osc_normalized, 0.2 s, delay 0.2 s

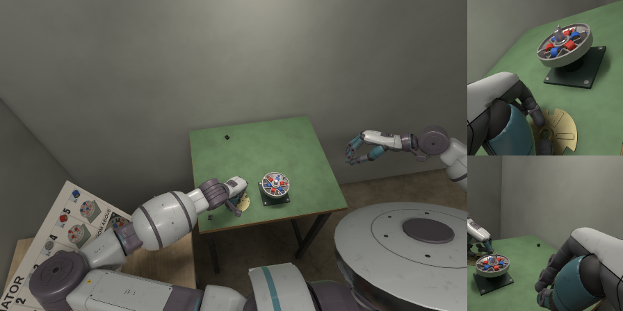R 564 -222 185, -8 50 -86, 75 60 28, 0, tips 20 51 152, 30 65 155, 5 64 154. L 547 205 6, 0 -2 -100, -78 62 -1, 12, tips 24 -35 133, 26 -80 135, 9 -54 92. Base. Camera 45 285 1029, 58 -8 -81, -13 -99 0

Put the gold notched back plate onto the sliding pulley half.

[0.000, 0.000, 0.000, 0.000, 0.000, 0.000, 1.00, 0.000, 0.000, 0.000, 0.000, 0.000, 0.000, 0.000, 0.000, 0.000, 0.000, 0.000, 0.000, 0.000, 0.000, 0.000, 0.87, 0.000, 0.006, -0.007, -0.001, -0.008, -0.006, 0.000, 0.000, -0.011, 0.000, 0.000, 0.000]
